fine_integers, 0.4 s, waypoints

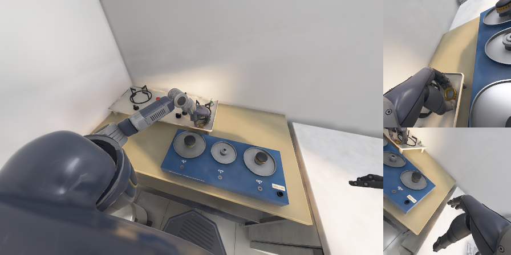R 368 -350 225, 0 0 -100, 94 34 0, 96, tips 15 -12 123, 21 106 124, 4 106 125, -13 107 122, -28 104 102. L 546 209 76, 3 -2 -100, -79 61 -3, 33, tips 15 -20 124, 24 -67 126, 6 -69 125, -10 -40 66, -22 -39 60. Base. Head 28 50. Camera 101 35 610, 57 30 -77, 47 -88 0
36805,-35009,22470,17996,25730,-50,9600,1495,-1205,12306,2111,10565,12424,395,10633,12532,-1254,10668,12163,-2815,10436,10223,54553,20900,7628,-13732,28083,-450,3314,1490,-1963,12444,2412,-6658,12603,600,-6897,12503,-987,-3984,6594,-2153,-3925,5967,0,0,0,4901,8733

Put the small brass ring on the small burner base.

36794,-34974,22495,17993,25725,-61,9600,1492,-1200,12307,2112,10562,12425,393,10631,12533,-1256,10666,12164,-2816,10434,10224,54400,20807,9850,-13732,28092,-457,1495,1687,-4138,11939,2291,-5867,12293,599,-5735,12185,-984,-3980,6119,-2052,-3925,5668,1,1,3,4871,8729
